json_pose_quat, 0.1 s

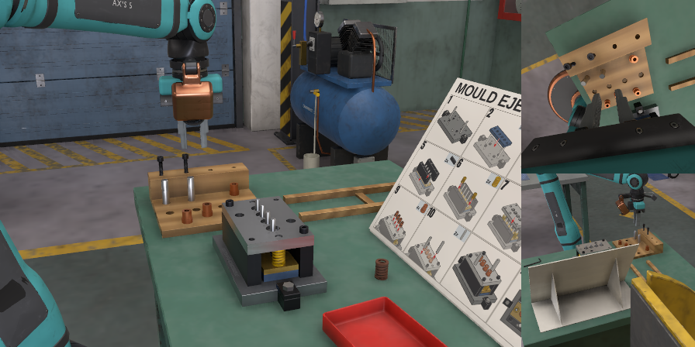R 322 252 140, 0 -1 -100, 99 -12 1, 25. Camera 171 -744 431, 26 91 -34, 96 -27 -1
{"arm": {"position": [0.322, 0.252, 0.140], "rotation": [0.007, 0.749, 0.662, -0.003], "gripper": 0.025}}

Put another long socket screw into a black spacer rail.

{"arm": {"position": [0.316, 0.306, 0.137], "rotation": [0.002, 0.714, 0.700, -0.001]}}
